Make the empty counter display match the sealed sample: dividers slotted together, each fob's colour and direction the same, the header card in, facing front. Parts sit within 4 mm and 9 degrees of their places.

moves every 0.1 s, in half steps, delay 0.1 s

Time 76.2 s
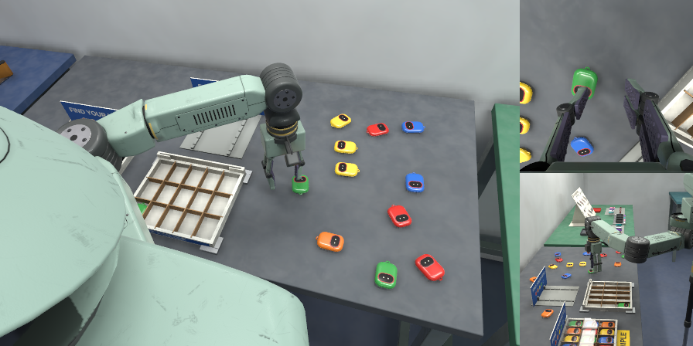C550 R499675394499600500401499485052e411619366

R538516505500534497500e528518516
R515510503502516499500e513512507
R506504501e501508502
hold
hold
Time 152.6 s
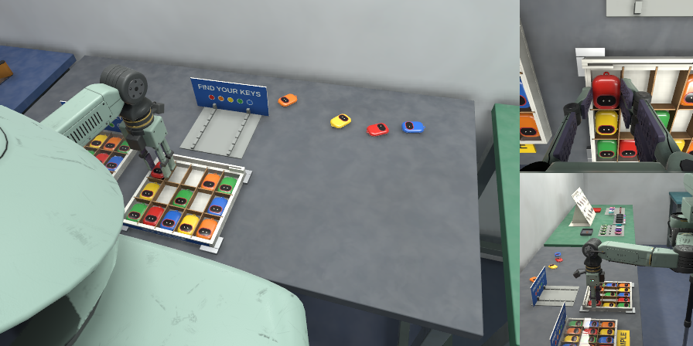C550 R419677410500600500595500468042e378620330

hold
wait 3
R500490500
R500480500
R500474500
R502476499
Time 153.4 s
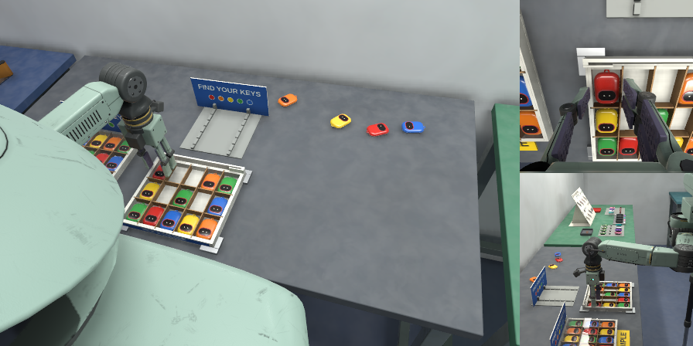C550 R419675410500600500595500468047e378619330

R500484500
hold
hold
hold
B504500500
B516499499
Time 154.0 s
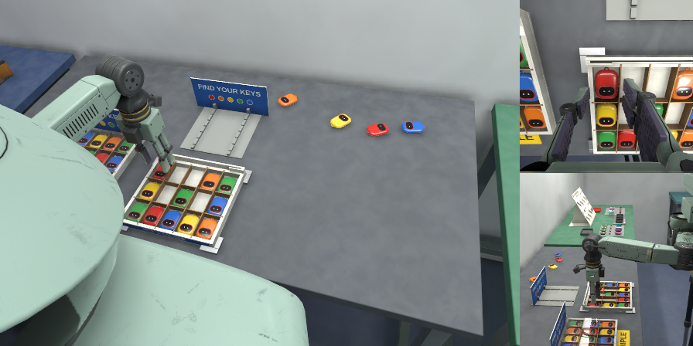C550 R419672410500600500595500468047e378617330

B532497497
B544496496
B547496496
B541497496
B526498498
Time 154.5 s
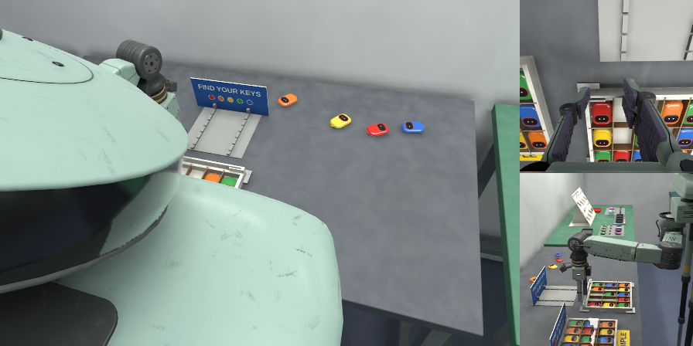C550 R427672426500600500594500467047e385617346

hold
hold
hold
hold
hold
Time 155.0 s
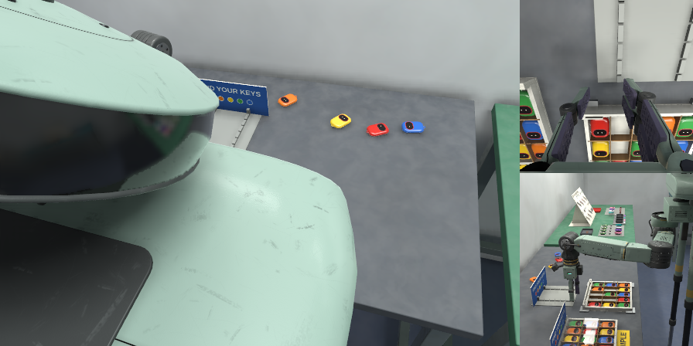C550 R430672432500600500594500467047e388617352

hold
hold
E505504
E522517
E544534
E554542
